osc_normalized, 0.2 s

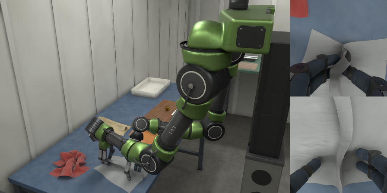R 418 36 877, 0 -1 -100, -7 -100 1, 57, tips 0 -38 145, 12 36 147, -12 36 147. L 570 19 887, 0 2 -100, -7 -100 -2, 0, tips 0 5 142, 12 -6 144, -12 -7 144. Base. Camera -71 959 1690, 39 -84 -38, -91 -41 -1

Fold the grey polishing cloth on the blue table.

[0.000, 0.000, 0.000, 0.000, 0.000, 0.000, 0.24, 0.000, 0.016, 0.000, 0.000, -0.016, 0.000, 0.000, -0.017, 0.000, 0.000, 0.000, 0.000, 0.000, 0.000, 0.000, 1.00, 0.000, 0.000, 0.000, 0.000, 0.000, 0.000, 0.000, 0.000, 0.000, 0.000, 0.000, 0.000]
